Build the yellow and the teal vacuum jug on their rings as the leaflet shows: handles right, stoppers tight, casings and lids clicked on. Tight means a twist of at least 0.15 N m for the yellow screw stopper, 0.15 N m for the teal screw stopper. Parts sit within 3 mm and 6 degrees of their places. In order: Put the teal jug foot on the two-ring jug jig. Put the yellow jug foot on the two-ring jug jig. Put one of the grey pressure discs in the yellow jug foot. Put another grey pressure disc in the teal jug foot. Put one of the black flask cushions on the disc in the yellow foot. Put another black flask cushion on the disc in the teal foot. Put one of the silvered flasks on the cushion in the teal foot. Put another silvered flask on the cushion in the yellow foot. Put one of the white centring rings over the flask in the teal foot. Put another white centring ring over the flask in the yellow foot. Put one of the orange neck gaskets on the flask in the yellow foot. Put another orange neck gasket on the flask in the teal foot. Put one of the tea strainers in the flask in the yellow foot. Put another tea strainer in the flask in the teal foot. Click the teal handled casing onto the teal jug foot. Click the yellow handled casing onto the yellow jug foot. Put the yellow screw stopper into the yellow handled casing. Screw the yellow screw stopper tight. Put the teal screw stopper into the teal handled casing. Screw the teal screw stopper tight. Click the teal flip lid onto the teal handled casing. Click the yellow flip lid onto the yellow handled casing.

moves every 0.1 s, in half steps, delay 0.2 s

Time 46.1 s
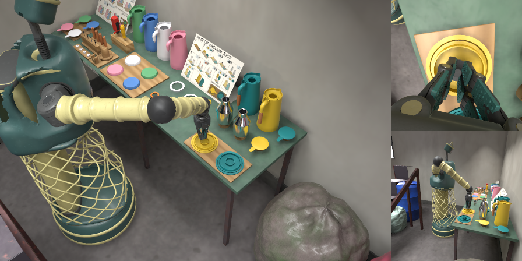C549 R505898597499600500595500532013e465764514

hold
R498500502500500500500
hold
R500502502
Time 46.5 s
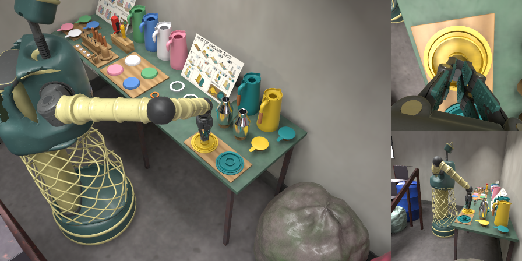C549 R507898596499600499595501531013e465764513

R501516504
R501530506
R501534504
R500526500
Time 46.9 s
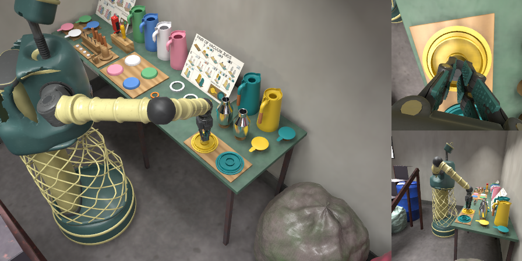C549 R507900596499600500595501531013e465765514

R500512500
hold
R500500500
hold
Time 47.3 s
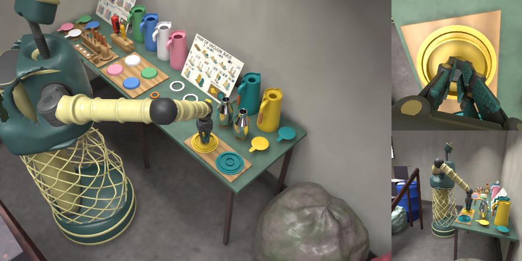C549 R507905596499600500595501531013e467768516

R500500500500500500540
R500500500500500500540
R498500500500500500538
hold
